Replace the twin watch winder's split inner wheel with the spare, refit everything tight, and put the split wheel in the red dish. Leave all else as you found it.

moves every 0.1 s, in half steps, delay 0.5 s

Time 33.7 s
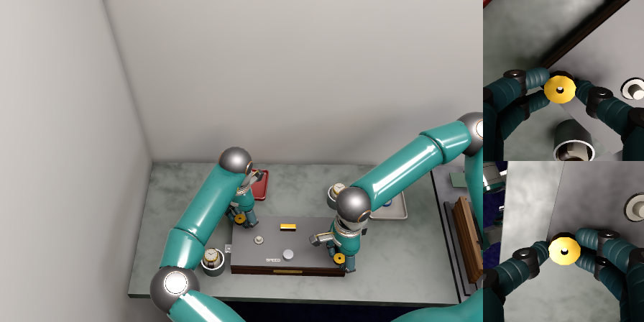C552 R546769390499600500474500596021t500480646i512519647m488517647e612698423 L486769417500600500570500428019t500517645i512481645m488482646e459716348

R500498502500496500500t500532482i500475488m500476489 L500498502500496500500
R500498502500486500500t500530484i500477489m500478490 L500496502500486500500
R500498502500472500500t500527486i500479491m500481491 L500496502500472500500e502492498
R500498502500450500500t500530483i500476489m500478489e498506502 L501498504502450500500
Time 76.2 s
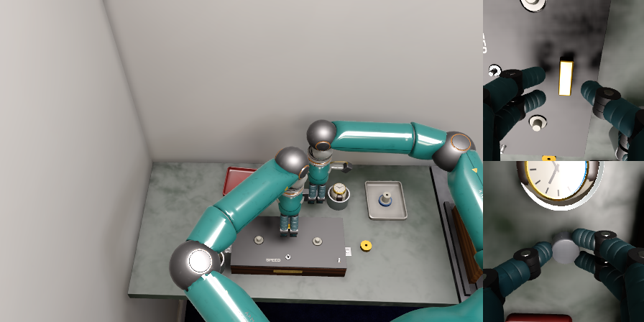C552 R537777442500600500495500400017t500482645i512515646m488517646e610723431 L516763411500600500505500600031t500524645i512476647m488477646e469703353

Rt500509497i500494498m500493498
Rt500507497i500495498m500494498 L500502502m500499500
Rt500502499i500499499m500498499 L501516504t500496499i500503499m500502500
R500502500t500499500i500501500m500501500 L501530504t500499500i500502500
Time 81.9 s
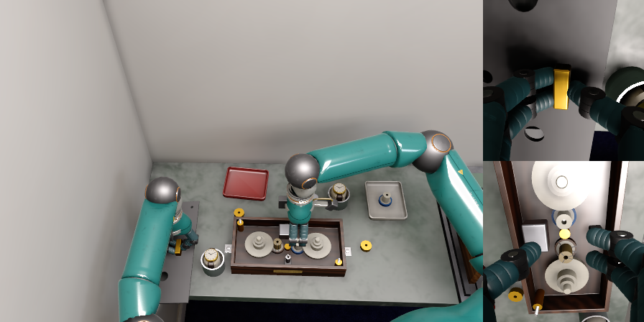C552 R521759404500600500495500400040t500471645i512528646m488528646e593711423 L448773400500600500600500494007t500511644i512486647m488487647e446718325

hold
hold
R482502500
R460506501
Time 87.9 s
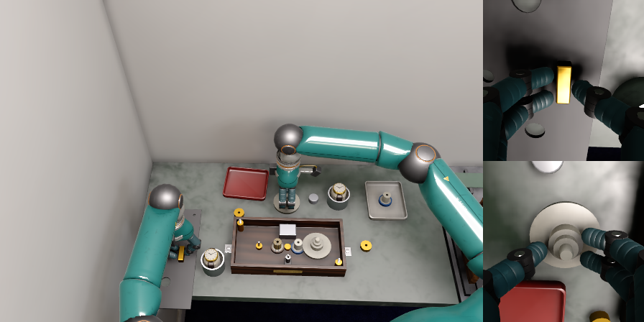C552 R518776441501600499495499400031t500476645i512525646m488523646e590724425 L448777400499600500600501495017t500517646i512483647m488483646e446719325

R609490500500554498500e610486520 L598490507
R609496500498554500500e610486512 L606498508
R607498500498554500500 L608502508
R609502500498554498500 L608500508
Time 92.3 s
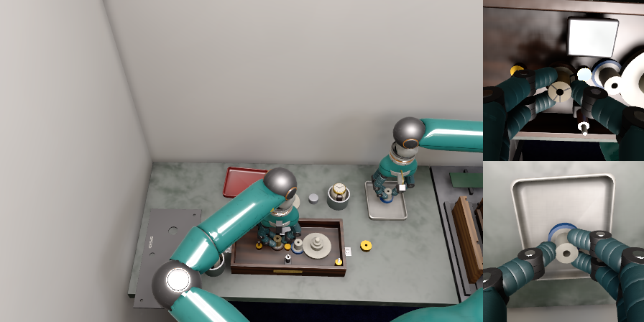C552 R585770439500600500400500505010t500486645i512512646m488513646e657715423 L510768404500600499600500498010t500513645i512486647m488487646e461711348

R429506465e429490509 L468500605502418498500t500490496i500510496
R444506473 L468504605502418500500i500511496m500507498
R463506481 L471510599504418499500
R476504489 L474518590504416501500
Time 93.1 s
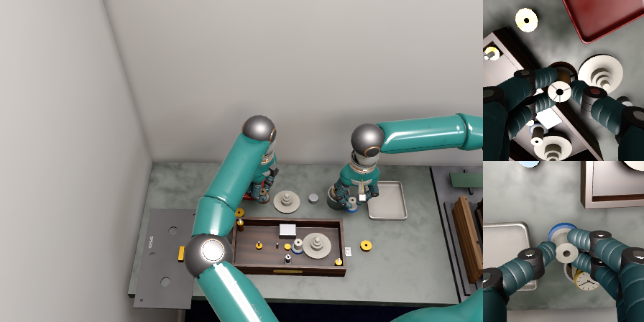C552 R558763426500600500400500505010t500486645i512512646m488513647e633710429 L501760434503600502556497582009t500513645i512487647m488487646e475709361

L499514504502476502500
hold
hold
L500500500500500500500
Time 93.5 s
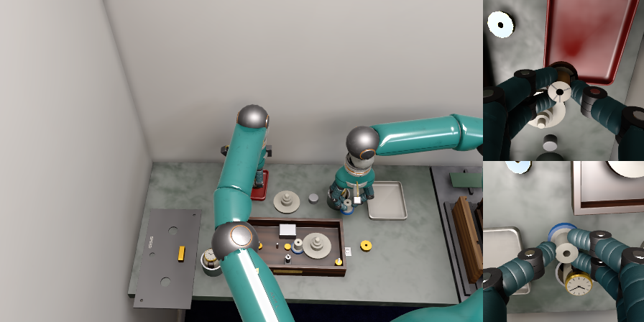C552 R556763425500600500400500505010t500486645i512512646m488513647e630710429 L497766448500600505496495600009t500513645i512487647m488487646e487715371

L498502500
L488512504502500500500
L481522509504500501500
L483532508504500501500
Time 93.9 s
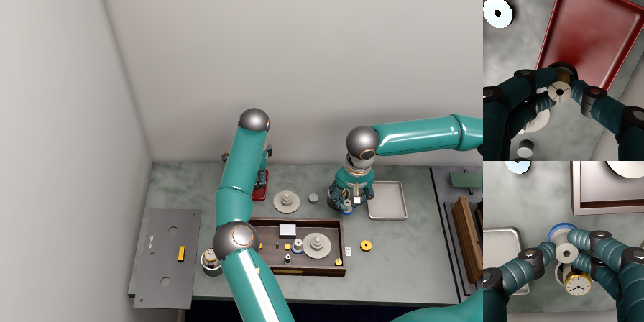C552 R556763425500600500400500505010t500486645i512512646m488513647e630710429 L496768448499600506485494599009t500513645i512487647m488487646e487715371

L491536505504500501500
L496532501504500499500
L498522500504500499500
L500510500
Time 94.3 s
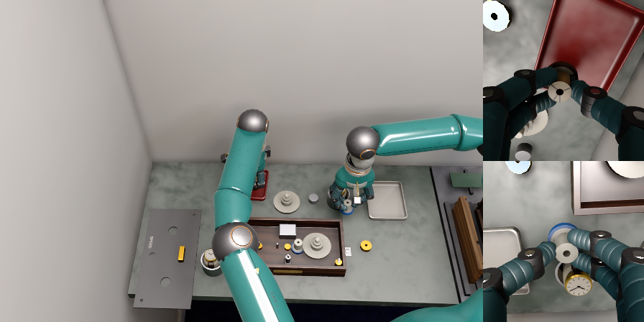C552 R556763425500600500400500505010t500486645i512512646m488513647e630710429 L495770449499600507485493599009t500513645i512487647m488487646e487716371

hold
hold
hold
R491486495 Lt500495498i500505498m500503499
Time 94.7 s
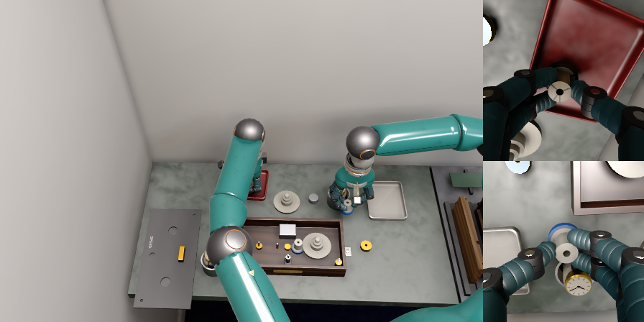C552 R556763425500600500400500505010t500486645i512512646m488513647e630710429 L493777450498599510485490598009t500513645i512487647m488487646e484719370

R481472490 Lt500499500i500500501m500500501
R455472480 L500500498t500501500i500498500m500498500
R433482468 L500498500t500502500i500497500m500497500
R414494459 L500482500t500503499i500496499m500496499
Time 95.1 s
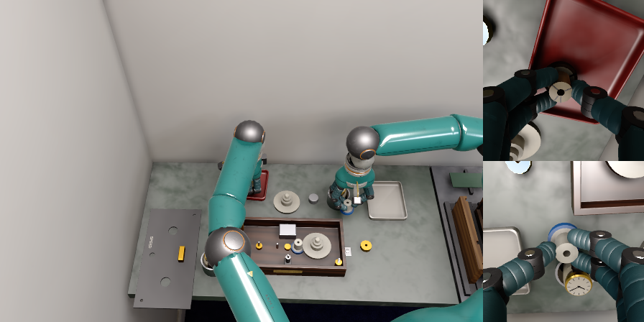C552 R556763425500600500400500505010t500486645i512512646m488513647e630710429 L493777450498599511485489598009t500513646i512487647m488488646e483719370

R405500456e403490483 L498464498500504500500t500508499i500492499m500491500e506476497
R403502454e400490475 L488452487500524500500i500493500m500493501
R405502456e405494470 L476452473498546500500t500504500i500496500m500496501
R414504459 L455468451496558501500
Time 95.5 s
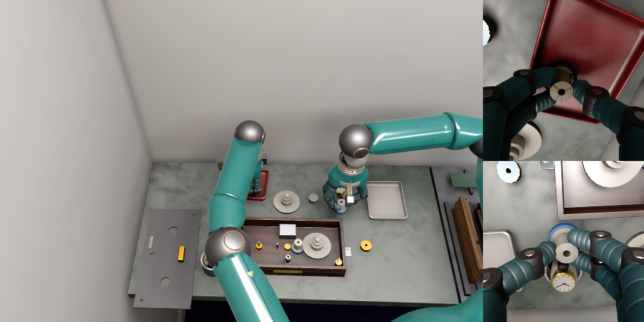C552 R547758421500600499400500505010t500486645i512512646m488513647e620708428 L493777450498599511485489598013t500516646i512485647m488486646e483719370

R423506464 L439484433496562501500
R436516470 L429496421496564501500
R450526476 L426498417496566501500
R472532488 L426498417496566501500
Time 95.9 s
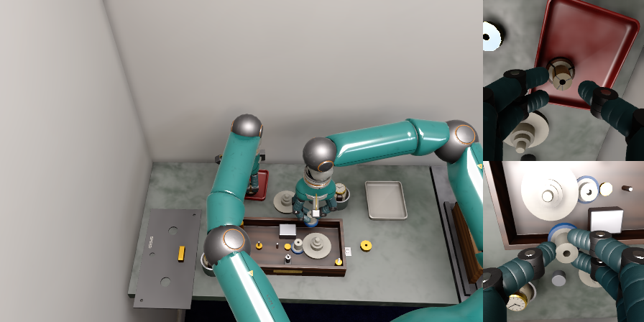C552 R526758412500600499400500505010t500486645i512512646m488513647e599706423 L491768447500599510502490599027t500523645i512478647m488479647e481714367

R489532495 L426500417496564503500
R498526500 L427500419496564503500
R500516500 L429502419496564503500e456500427
R500506500 L431506422496564503500e463502430
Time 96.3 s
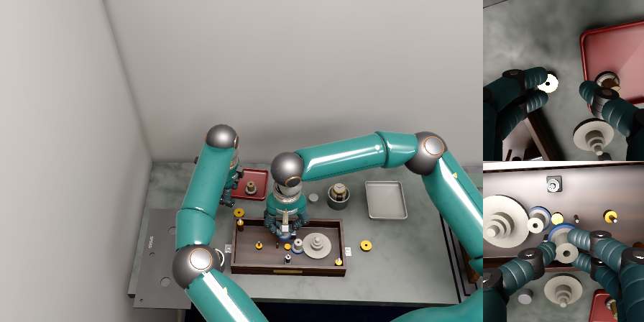C552 R512762405500600499400500505010t500486645i512512646m488513647e585709418 L476766431503600507547493588027t500523645i512478646m488478647e465713353

L438512428499566504500e467504436
L450524444499566504500
L464532460499562504500
L481532478498550502500
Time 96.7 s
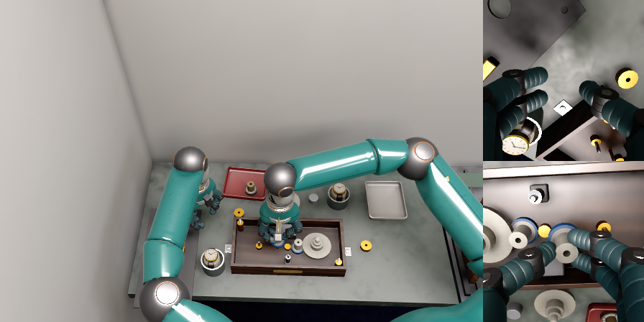C552 R511767404500600499400500505010t500486645i512512646m488513647e584712418 L461766413503600503582496557027t500523645i512478646m488478647e453713338

L491526491498538502500
L498514498500522502500
R500500500
hold
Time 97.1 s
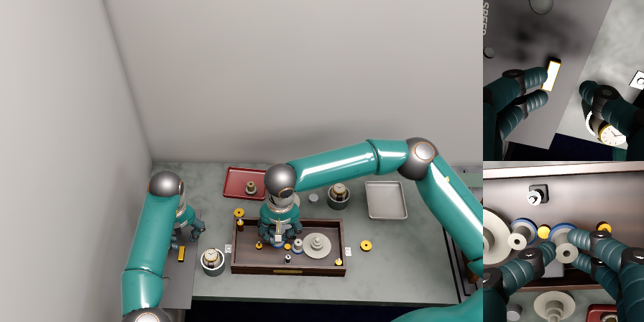C552 R511767404500600500400500505010t500486645i512512646m488513647e584711418 L450770402501600501598498518027t500523645i512478646m488478647e448715328

hold
R500506500503500504500
R500510502503500508500
R502510502501500508500t500509497m500490496
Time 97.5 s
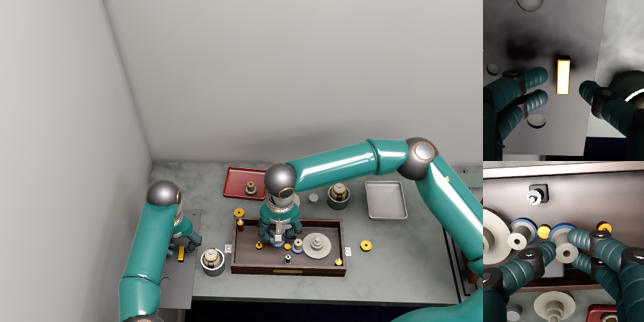C552 R511767404500600499400500505010t500486645i512512646m488513647e584712418 L448774400500600500600500494027t500523645i512478646m488478647e446717325

R500508502
R500508500
R500508498e500496498
R500508498
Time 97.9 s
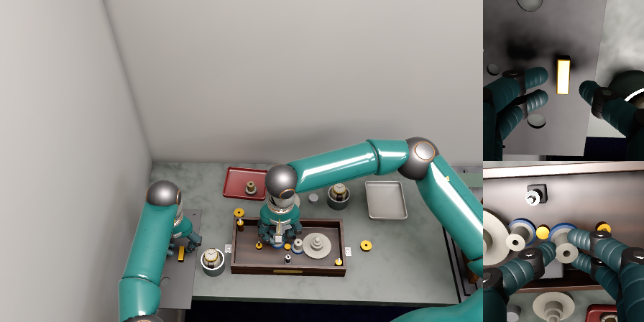C552 R510768404498600501400498505010t500486645i512512646m488513647e584712418 L448774400500600500600500495027t500523645i512478646m488478647e446717325

R500504500
hold
R500502500
hold
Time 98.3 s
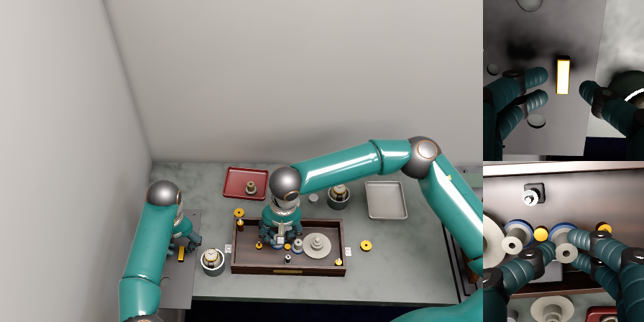C552 R511770405495600501400495505010t500486645i512511646m488513646e586713420 L448774400500600500600500495027t500523645i512478646m488478647e446717325

hold
R500508500
R500516500
R500520500
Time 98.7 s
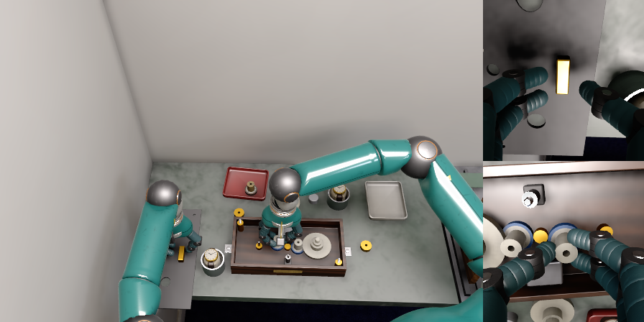C552 R511771405495600501400495505010t500486645i512511646m488513646e586712420 L448774400500600500600500495027t500523645i512478646m488478647e446717325

R500516500
R500512500
R500508500
hold
hold
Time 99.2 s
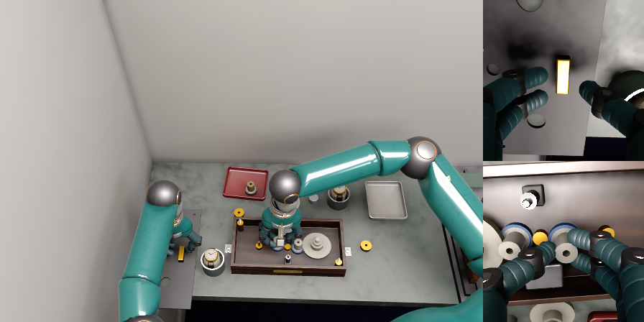C552 R511773405495600501400495505010t500486645i512511646m488513646e586714420 L448774400500600500600500495027t500523645i512478646m488478647e446717325

Rt500505498i500497499m500495498
R500502500t500499500i500500501m500499500
Rt500498500i500502500m500501500
R500498500t500497500i500503500m500503500
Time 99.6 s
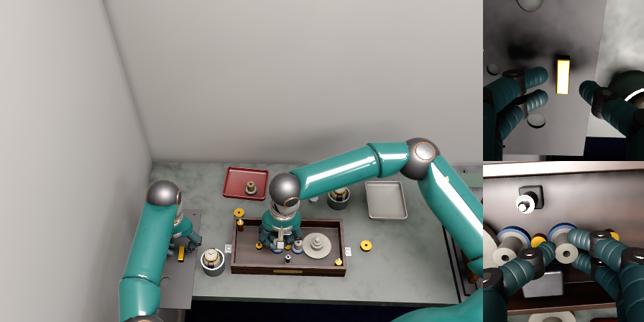C552 R511775404495600501400495505011t500485645i512512647m488514647e586715420 L448774400500600500600500495027t500523645i512478646m488478647e446717325

R500484500t500497500i500504500m500504500
R500468502500496500500t500493500i500510500m500508500
R501454510500476500500t500489500i500513500m500512500
R505450522500454498500i500511500
R508462547502436498500t500494500e508492503
R514478573502424498500e513500508
R516490591502418498500
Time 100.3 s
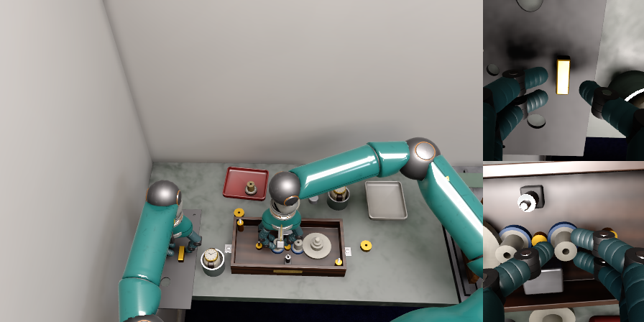C552 R511772405495600501400495504020t500481645i512517647m488518647e586713420 L448774400500600500600500495027t500523645i512478646m488478647e446717325

R519498596502418498500
R519502594502418498500
R515506585502418500500 L500500500
R511514565504418499500e501514504
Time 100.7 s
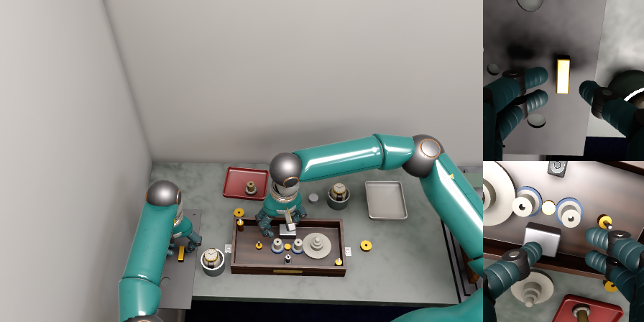C552 R512764412497600500405497468039t500472645i512527647m488528647e587712420 L448774400500600500600500495027t500523645i512478646m488478647e446717325

R509522549504420499500e500508502
R506522527504434499500e499512504
R502520512504452499500e504512503
R500512502502474500500
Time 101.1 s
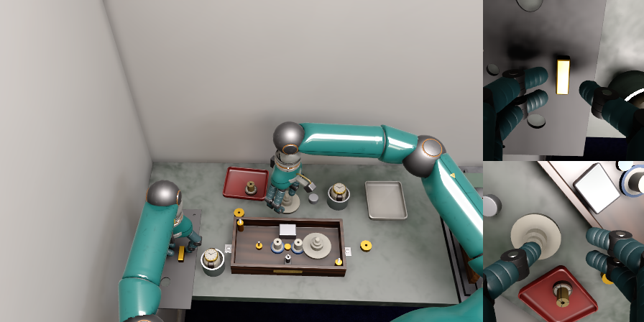C552 R517764433499600498446498416040t500471645i512528647m488528647e590717423 L448774400500600500600500495027t500523645i512478646m488478647e446717325

hold
R500500500500498500500
hold
hold
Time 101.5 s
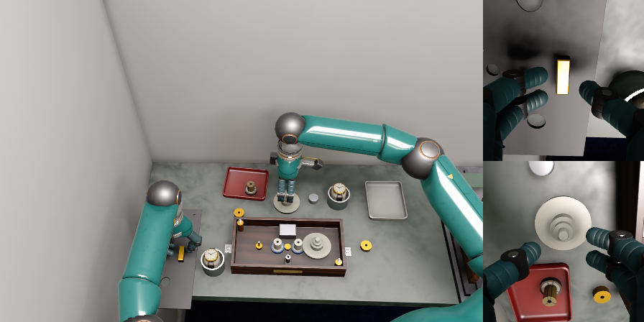C552 R518768440500600500488500401040t500471645i512528647m488528647e590718423 L448774400500600500600500495027t500523645i512478646m488478647e446717325

R500514500 L500516500
R500530500 L500530500498498500500
R500542500 L498534500
R500542500 L500524500
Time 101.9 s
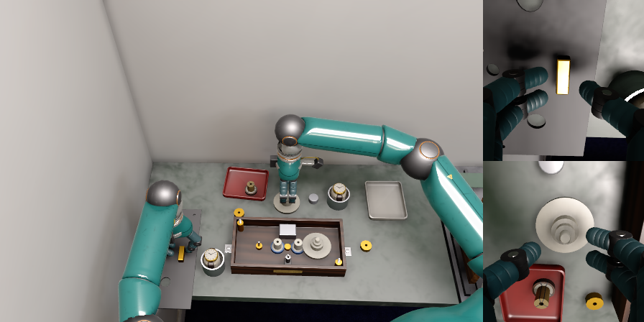C552 R518769441500600500496500400040t500471645i512528647m488528647e590719424 L448774400500600500600500495027t500523645i512478646m488478647e446717325

R500534500498500502500 L500514498
R500524500
hold
R500504500 Lm500499500
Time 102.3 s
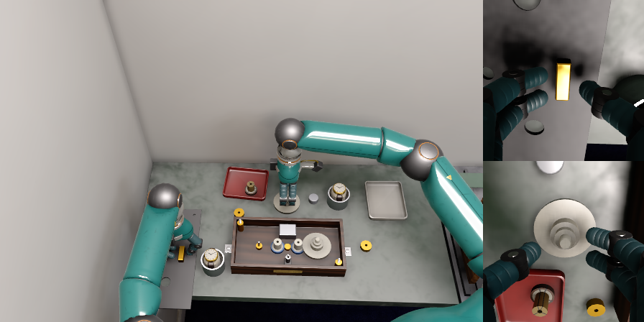C552 R518774441500600500495500400040t500471645i512528647m488528647e591722425 L448779400500600500600500496027t500523645i512478646m488478647e446719325

hold
hold
Rt500505500i500495500m500495500 Lt500495500i500505500m500505500
hold
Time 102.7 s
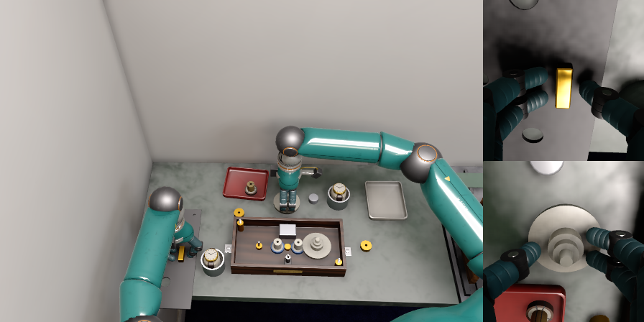C552 R518780441499600500495500400040t500471645i512528647m488528647e591725425 L448781399500600500600500496027t500523645i512478646m488479647e446720325

Ri500495500m500495500 Lt500495500i500505500m500505500
Rt500504500i500495500m500495500 Lt500495500i500505500m500505500
Rt500504500i500495500m500495500 Lt500495500i500505500m500505500
Rt500504500i500495500m500495500 Lt500495500i500505500m500505500
Rt500499500i500499500m500495500 Lt500500499i500505500m500505500
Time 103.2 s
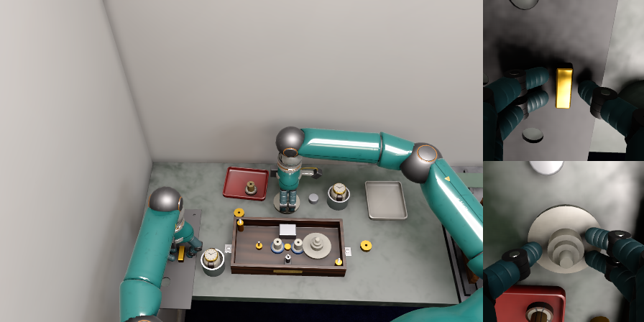C552 R518780441499600500495500400035t500473645i512526647m488526647e592725426 L448781399500600500600500496023t500520645i512480647m488480647e446720325

Rt500504499i500497499m500497499 Lt500496499i500503499m500503499
Rt500511496i500492497m500494497 Lt500490496i500507497m500507497
Rt500516494i500489496m500491496 Lt500483493i500510495m500510495
R500490498t500512496i500492497m500493497 Lt500483492i500511495m500511495
